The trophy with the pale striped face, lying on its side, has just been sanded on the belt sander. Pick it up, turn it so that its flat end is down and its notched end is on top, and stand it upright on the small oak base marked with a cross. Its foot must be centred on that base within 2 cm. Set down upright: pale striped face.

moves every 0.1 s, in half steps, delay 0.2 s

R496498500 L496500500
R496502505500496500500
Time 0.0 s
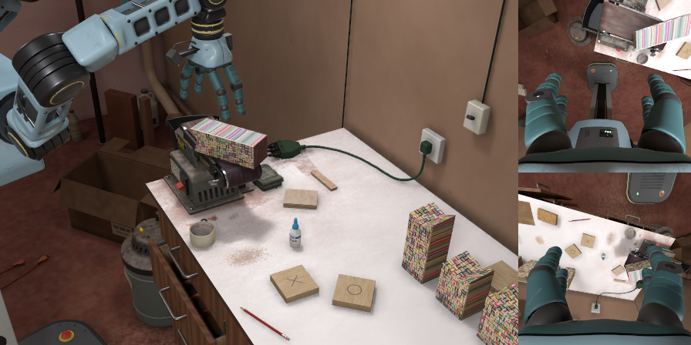C533 R478628517500600500432500573112t519434631i519566631m481566631r481434631e418592473 L430619619500600500568500427112t519566631i519434631m481434631r481566631e360595613

R497506514502492499500
R499514529503482501500
R498522546504470500500
R499530562507460500500
R498536572507454500500
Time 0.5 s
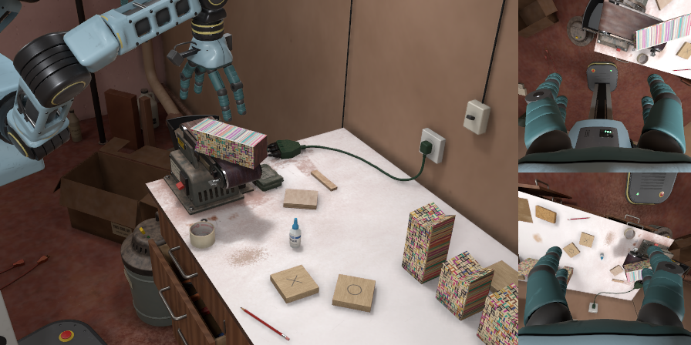C533 R478629519500600501429499571112t519434631i519566631m481566631r481434631e419592473 L430619619500600500568500427112t519566631i519434631m481434631r481566631e360596613

R499540577510452501500
R500542578510450501500
R500542578510450501500
R500542578510450501500
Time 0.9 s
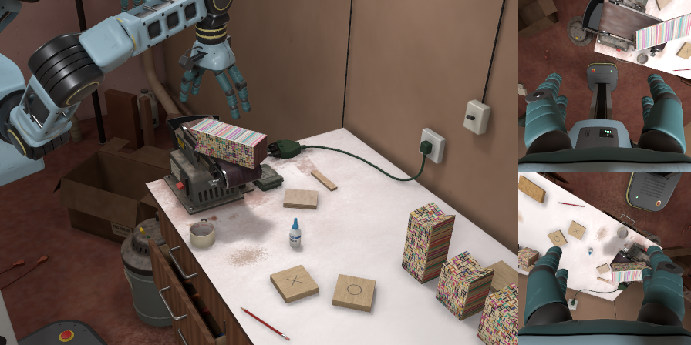C533 R478634529499600503415497553112t519434631i519566631m481566631r481434631e424593476 L430619619500600500568500427112t519566631i519434631m481434631r481566631e360596613

R500542578510450501500
R498542579510448501500
R498542579510448501500
R500542578510448501500
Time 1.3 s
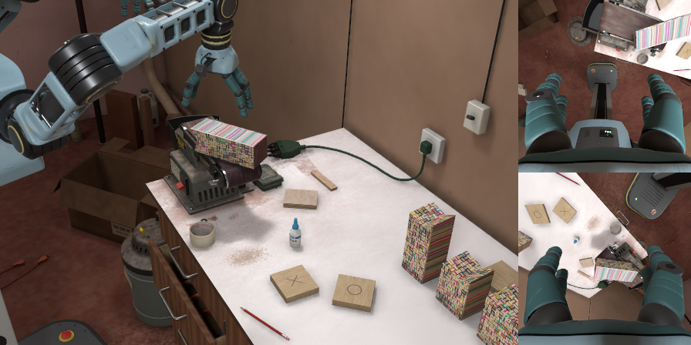C533 R479641542496600507404495528112t519434631i519566631m481566631r481434631e430595480 L430619619500600500568500427112t519566631i519434631m481434631r481566631e360596613

R500544578512450500500
R499544577512450500500
R497544578510450501500
R499544577510450501500
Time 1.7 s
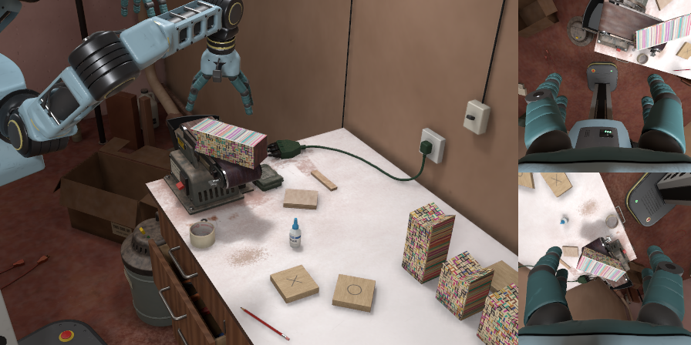C533 R479648554493599510400493500112t519434631i519566631m481566631r481434631e436596487 L430619619500600500568500427112t519566631i519434631m481434631r481566631e360596613

R500546578510450501500
R498546579510448501500
R497546578512448500500e539530561
R499548577512448500500e539538558
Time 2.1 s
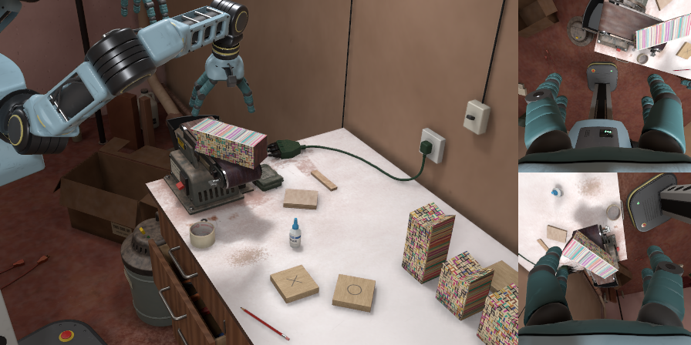C533 R479655566489599513404493473112t519434631i519566631m481566631r481434631e442598496 L430619619500600500568500427112t519566631i519434631m481434631r481566631e360595613

R498550575512450500500e539540561
R498550575510450501500e533538567
R497552573510450501500
R494554573510450501500
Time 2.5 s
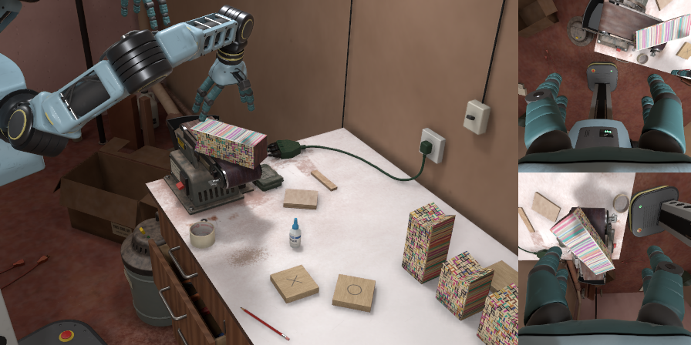C533 R480662578485598514416495447112t519434631i519566631m481566631r481434631e447603505 L430619619500600500568500427112t519566631i519434631m481434631r481566631e360595613

R492556566510450501500
R493556559509454499500
R493550545509462499500
R493540530506472498500
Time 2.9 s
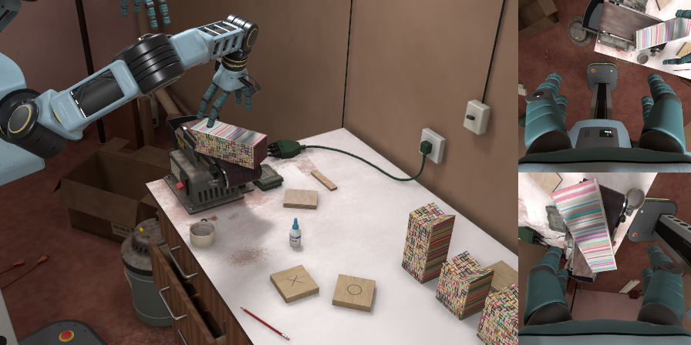C533 R479671589480597514433497426112t519434631i519566631m481566631r481434631e451608516 L430619619500600500568500427112t519566631i519434631m481434631r481566631e360595613

R494526516504482500500
hold
hold
hold
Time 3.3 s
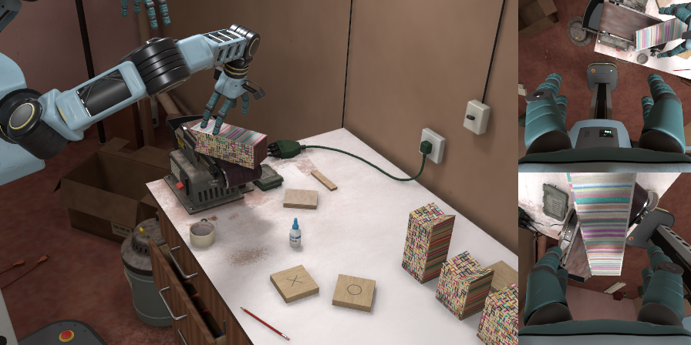C533 R479678595478597513448499415112t519434631i519566631m481566631r481434631e453612522 L430619619500600500568500427112t519566631i519434631m481434631r481566631e360595613

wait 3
R496496500
R493496500
hold
hold
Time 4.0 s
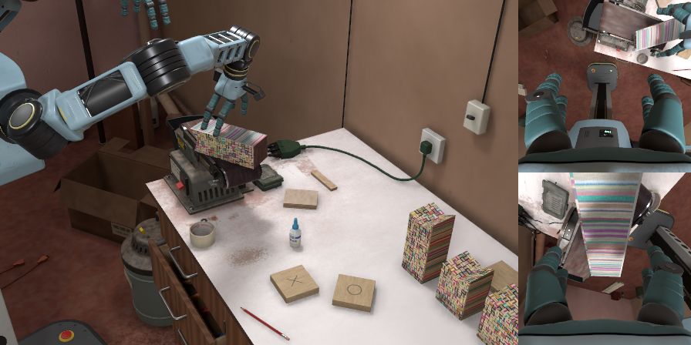C533 R478679596477597513449500414112t519434631i519566631m481566631r481434631e453613523 L430619619500600500568500427112t519566631i519434631m481434631r481566631e360595613

hold
R497502499t500501500i500499500m500499500r500501500
R494516502t500505500i500495500m500495500r500505500
R490534504
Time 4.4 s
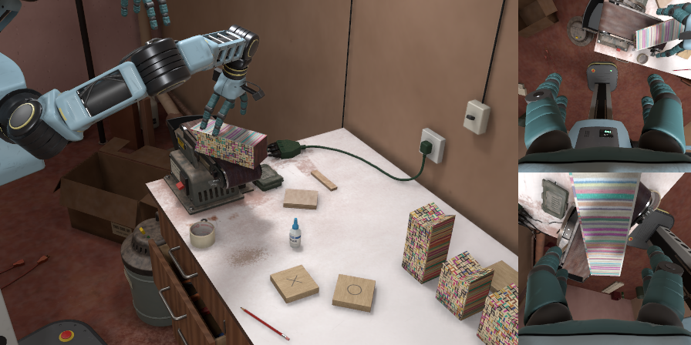C533 R478679596477597513449500414112t519434631i519566631m481566631r481434631e453612522 L430619619500600500568500427112t519566631i519434631m481434631r481566631e360595613

R486552504t500505500i500496500m500496500r500504500
R484560505t500504500i500496500m500496500r500504500
R483562506t500505500i500496500m500496500r500504500
R484556508t500504500i500496500m500496500r500504500
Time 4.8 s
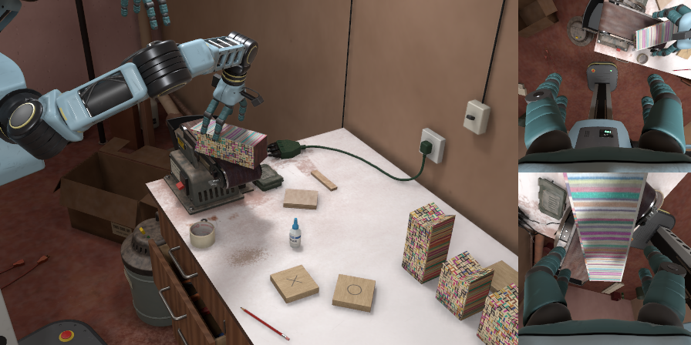C533 R477684596477597513449500414104t519440631i519561631m481561631r481439631e453613523 L430619619500600500568500427112t519566631i519434631m481434631r481566631e360595613

R485546507t500504500i500496500m500496500r500504500
R489536505t500504500i500496500m500496500r500504500
R490526504t500504500i500496500m500496500r500504500
R491518501t500504500i500496500m500496500r500504500
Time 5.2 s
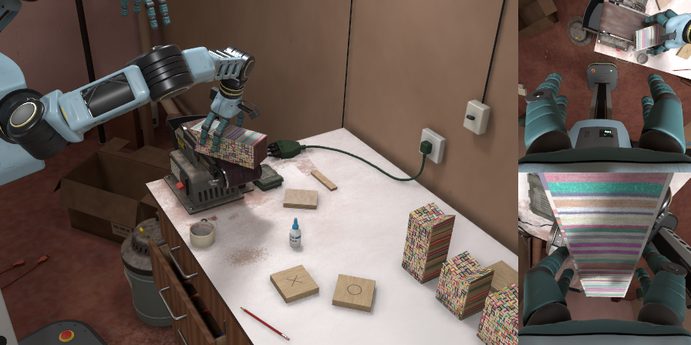C533 R475693597477597513449500414094t519445631i519556632m481556632r481444632e454616525 L430619619500600500568500427112t519566631i519434631m481434631r481566631e360595613

Rt500504500i500496500m500496500r500504500
Rt500504500i500496500m500496500r500504500
R497500499t500504500i500496500m500496500r500504500
Rt500504500i500496500m500496500r500504500
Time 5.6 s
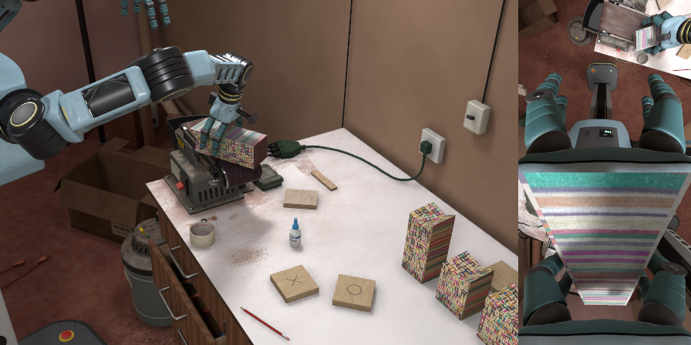C533 R474696598477597513449500414085t519450631i519551631m481551631r481449631e454617525 L430619619500600500568500427112t519566631i519434631m481434631r481566631e360595613

Rt500504500i500496500m500496500r500504500
Rt500504500i500496500m500496500r500504500
Rt500504500i500496500m500496500r500504500
Rt500504500i500496500m500496500r500504500
Rt500505500i500496500m500496500r500504500
Rt500505500i500496500m500496500r500504500
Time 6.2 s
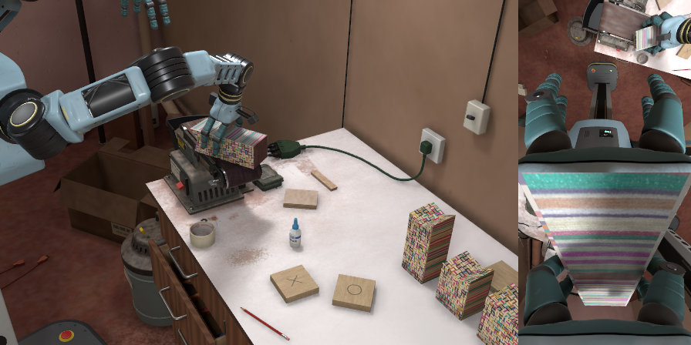C533 R474696598477597513449500414070t519458631i519545631m481545631r481455631e454618525 L430619619500600500568500427112t519566631i519434631m481434631r481566631e360595613

Rt500500499i500496500m500496500r500504500
Rt500499500i500501500m500501500r500504500
R497492499r500504500
R497482499t500508500i500490500m500490500r500510500
R498464497504502500500t500523496i500467494m500467494r500531493
R498442494512508500500t500535491i500449483m500449483r500549482
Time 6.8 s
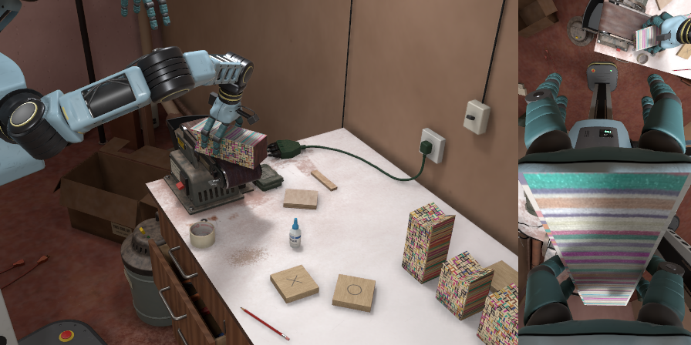C533 R474696598477597513449500414069t519459631i519544631m481544631r481459631e454618525 L430619619500600500568500427112t519566631i519434631m481434631r481566631e360595613

R501428490517514501500t500537488i500445478m500445478r500553477e499482446
R502426485522518501500
R502440485520516502500t500535489
R501458487r500551478
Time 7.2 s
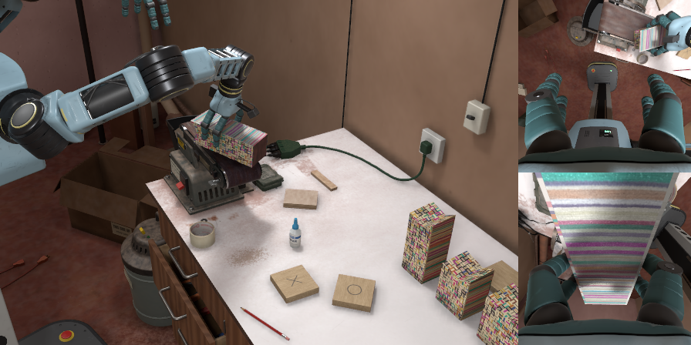C533 R475688597478595520445505416063t519462631i519541632m481541631r481462631e454615521 L430619619500600500568500427112t519566631i519434631m481434631r481566631e360595613

hold
R497486499
hold
hold
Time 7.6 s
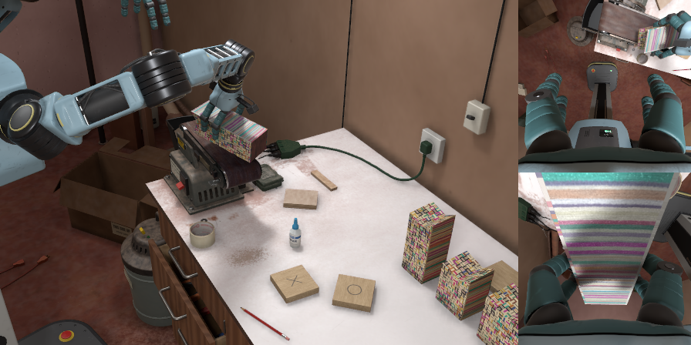C533 R476683595478593529440510420062t519463631i519541632m481541631r481462631e454614513 L430619619500600500568500427112t519566631i519434631m481434631r481566631e360595613

hold
hold
R502492489503504498500
R508488479508508497500
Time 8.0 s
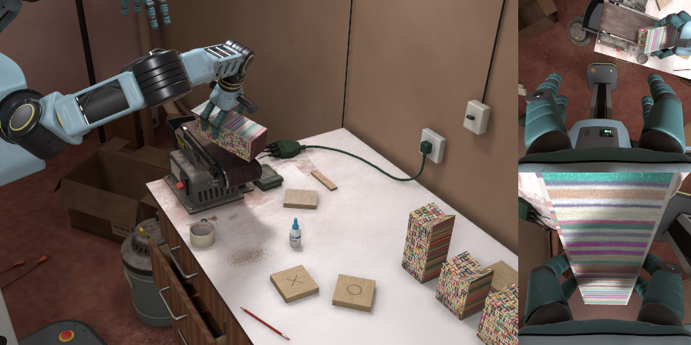C533 R476682596478593529440510420062t519463631i519541632m481541631r481462631e454614512 L430619619500600500568500427112t519566631i519434631m481434631r481566631e360595613

R518484460516516499500
R525482442524524501500
R534484426532530501500
R537488420535532504500
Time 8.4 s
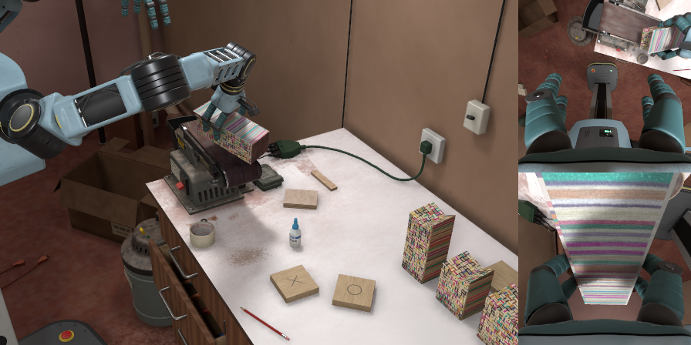C533 R478681592479591535436515424062t519463631i519541632m481541631r481462631e454614508 L430619619500600500568500427112t519566631i519434631m481434631r481566631e360595613

R537492417537534503500
R537498417538534504500
R537500417538534504500
R536504418538534504500
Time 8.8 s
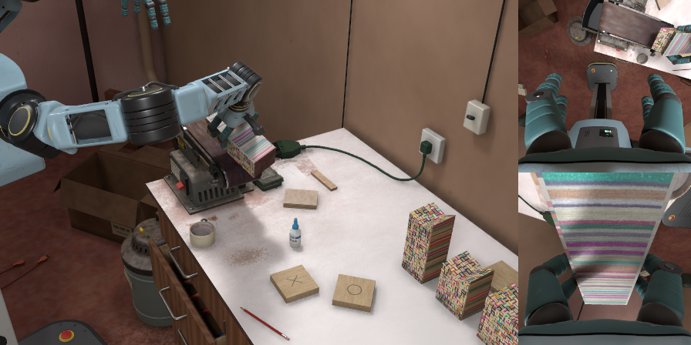C533 R484680580486582555424527441062t519463631i519541632m481541631r481462631e452621488 L430619619500600500568500427112t519566631i519434631m481434631r481566631e360595613

R536506418538534504500
R536508418538534504500
R536512418538534504500e430622435
R536514418537534503500e427610449
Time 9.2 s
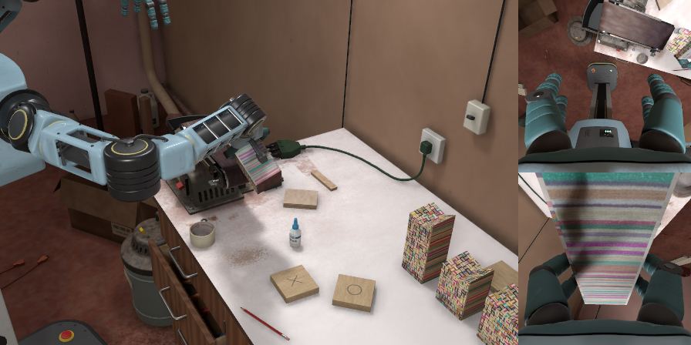C533 R491681568496568574414535463062t519463631i519541632m481541631r481462631e445637470 L430619619500600500568500427112t519566631i519434631m481434631r481566631e360595613

R537516417537536503500e428596461
R537516417537536503500
R539518419538536504500
R537520420538534504500
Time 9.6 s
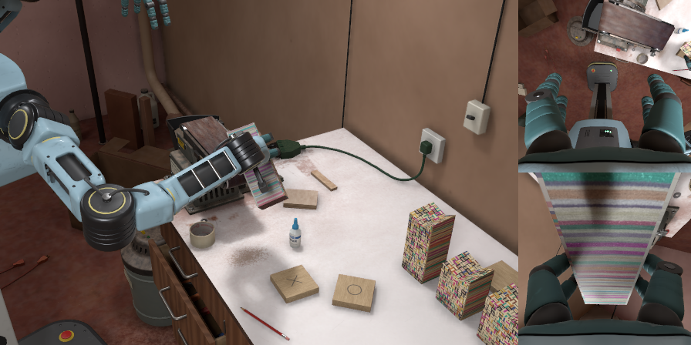C533 R498683555510550586408538488062t519463631i519541632m481541631r481463631e434656461 L430619619500600500568500427112t519566631i519434631m481434631r481566631e360595614

R538522422540534503500
R536524423540536503500
R535528424538536504500
R534532426538536504500
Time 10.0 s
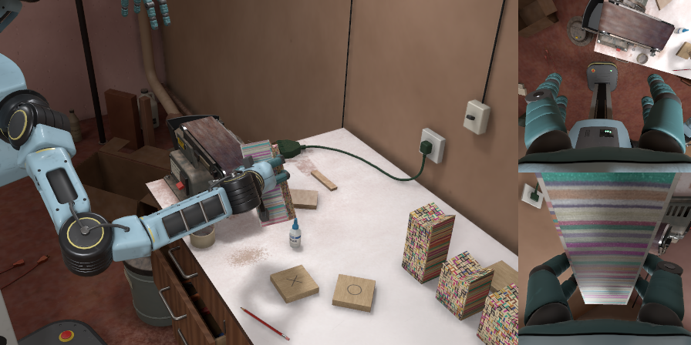C533 R505686543526531591408536514062t519463631i519541632m481541631r481463631e423669459 L430619619500600500568500427112t519566631i519434631m481434631r481566631e360595613

R534534426538534504500
R533538429538534504500
R533542432538534504500
R532548435538536504500
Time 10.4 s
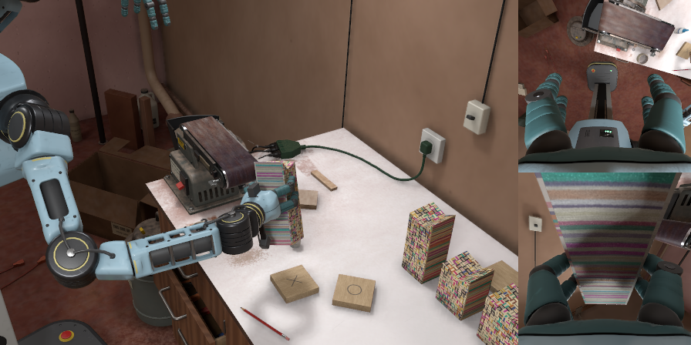C533 R512692531543512590412528538062t519463631i519541632m481541631r481463631e414681462 L430619619500600500568500427112t519566631i519434631m481434631r481566631e360595614

R528554440540536503500
R525560446538536504500
R518560460535532504500
R512558474530528502500
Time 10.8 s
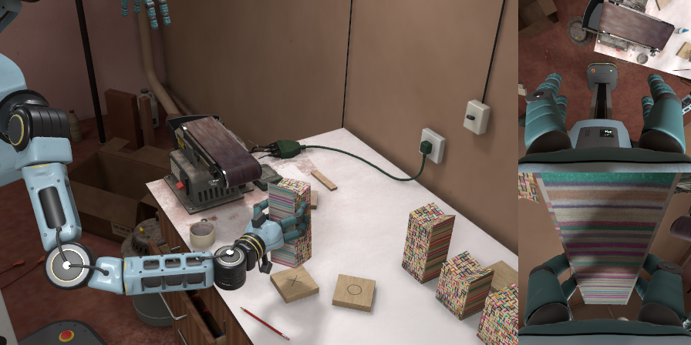C533 R518699520559495581421515559062t519463630i519541632m481541631r481463631e409692470 L430619619500600500568500427112t519566631i519434631m481434631r481566631e360595614

R505546485523520502500
R500532493515514502500
hold
R496504500
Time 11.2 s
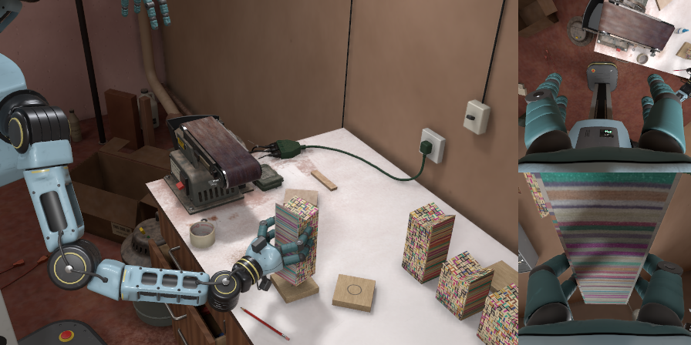C533 R520709515570484570430503571062t519463630i519541632m481541631r481462631e407699480 L430619619500600500568500427112t519566631i519434631m481434631r481566631e360595614

hold
hold
hold
hold
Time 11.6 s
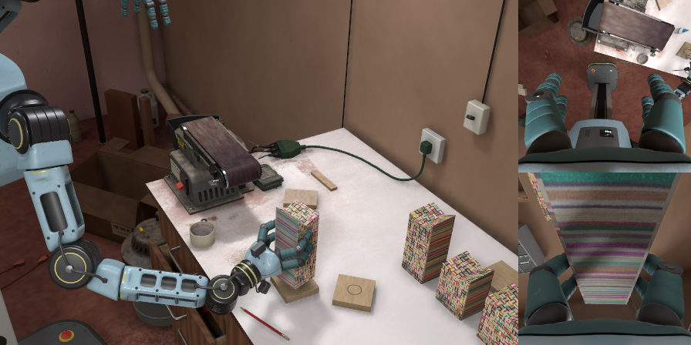C533 R520710515572483568431501573062t519463630i519541632m481541631r481462631e406701482 L430619619500600500568500427112t519566631i519434631m481434631r481566631e360595613

hold
R496492500
hold
R497492499
R497492499
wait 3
R495506503503500498500
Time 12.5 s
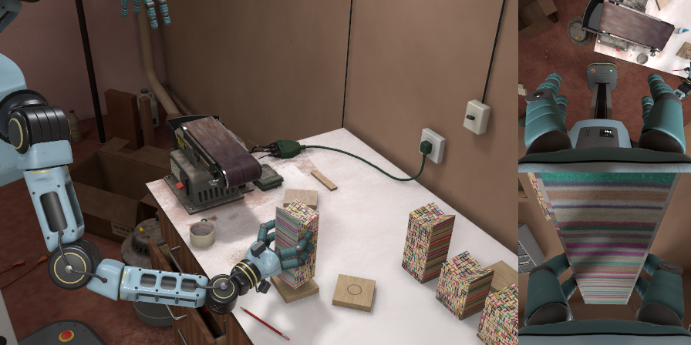C533 R520710515572483568431501573062t519463630i519541632m481541631r481463631e406701482 L430619619500600500568500427112t519566631i519434631m481434631r481566631e360596613

R494518506505500497500
R494528506
R495528503505502497500
R495522503
R496514500
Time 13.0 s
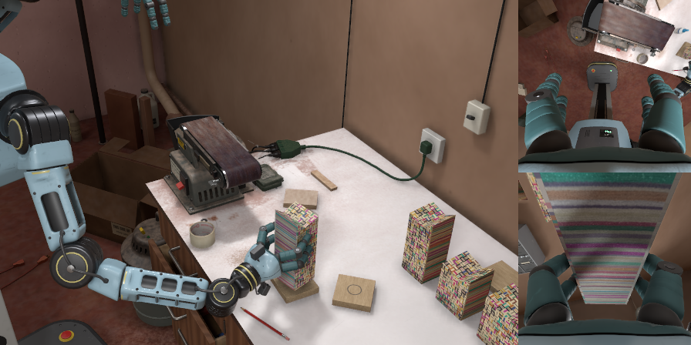C533 R520713515571481567431501573062t519463630i519541632m481541631r481463631e407702484 L430619619500600500568500427112t519566631i519434631m481434631r481566631e360596613

R497504502502500499500
hold
hold
hold
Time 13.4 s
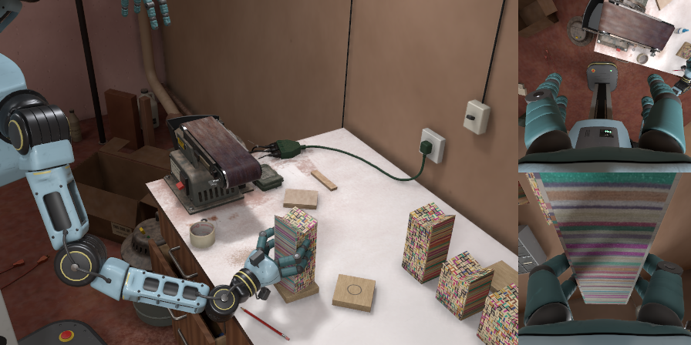C533 R520716515572479567432500573062t519463630i519541632m481541631r481463631e408702486 L430619619500600500568500427112t519566631i519434631m481434631r481566631e360595613

R497498499t500527494i500457487m500457487r500541487
R497496499t500509499i500484499m500484499r500515498
Rt500499500i500501500m500501500r500499500
Rt500497500i500503500m500503500r500497500
Rt500495500i500505500m500505500r500495500
R494496499t500482500i500517500m500516500r500482500
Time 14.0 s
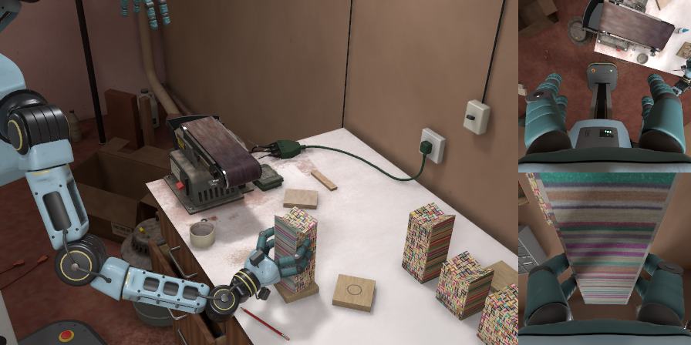C533 R520716515572479567432500573065t519461630i519543632m481543632r481461631e408702486 L430619619500600500568500427112t519566631i519434631m481434631r481566631e360596613

R486498490t500475500i500523499m500524499r500473499
R472496478t500481500i500518499m500519499r500478499
R452484457t500489500m500510499r500487499
R436464444502500499500
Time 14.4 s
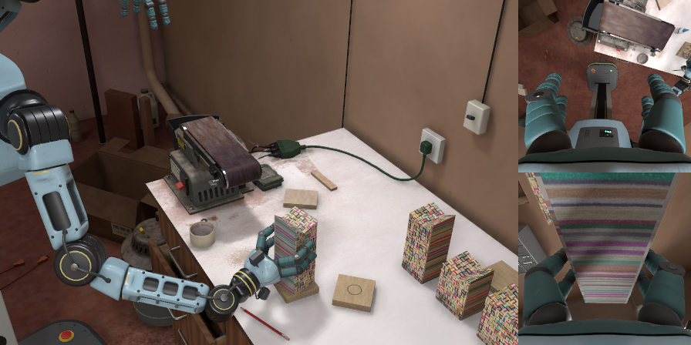C533 R519716515572479567432500573095t519445631i519557632m481556632r481447632e408702486 L430619619500600500568500427112t519566631i519434631m481434631r481566631e360596613

R432440437
R435424442
R448424455
R462436467
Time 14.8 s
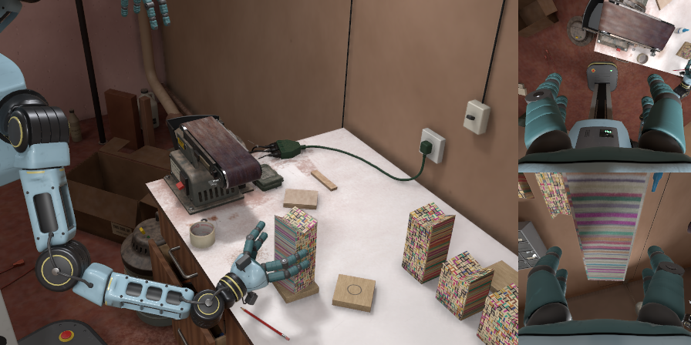C533 R511712507572479566432500573112t519434631i519566631m481566631r481434631e399701481 L430619619500600500568500427112t519566631i519434631m481434631r481566631e360596613

R477458482
hold
hold
hold
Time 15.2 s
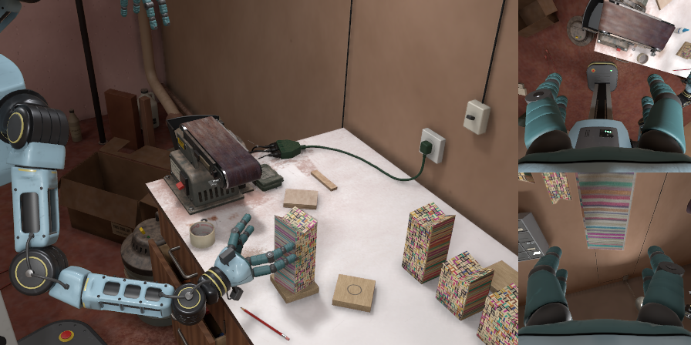C533 R505702501572479566432500573112t519434631i519566631m481566631r481434631e391698475 L430619619500600500568500427112t519566631i519434631m481434631r481566631e360596613

hold
R497498499
hold
R497500499
R499500498
hold
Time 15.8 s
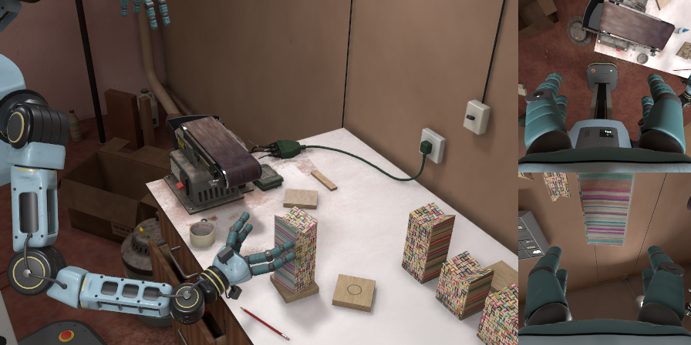C533 R504701501572478566432500573112t519434631i519566631m481566631r481434631e390698474 L430619619500600500568500427112t519566631i519434631m481434631r481566631e360596613

hold
hold
hold
hold
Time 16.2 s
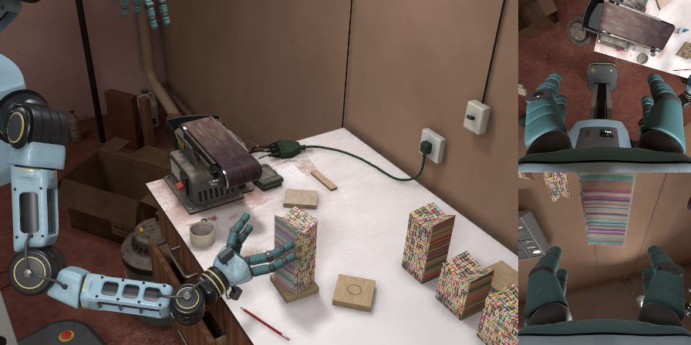C533 R504701501572478566432500573112t519434631i519566631m481566631r481434631e390698474 L430619619500600500568500427112t519566631i519434631m481434631r481566631e360596613

hold
hold
hold
hold
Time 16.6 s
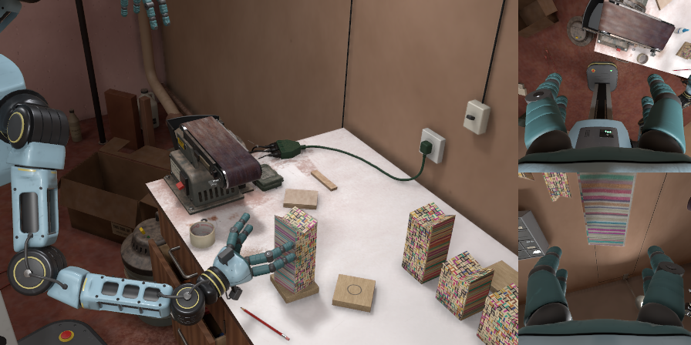C533 R504701501572478566432500573112t519434631i519566631m481566631r481434631e390698474 L430619619500600500568500427112t519566631i519434631m481434631r481566631e360596613

hold
hold
hold
hold
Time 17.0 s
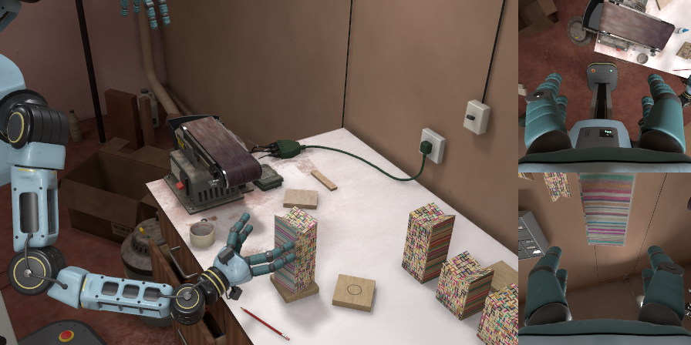C533 R504701501572478566432500573112t519434631i519566631m481566631r481434631e390698474 L430619619500600500568500427112t519566631i519434631m481434631r481566631e360596613

done
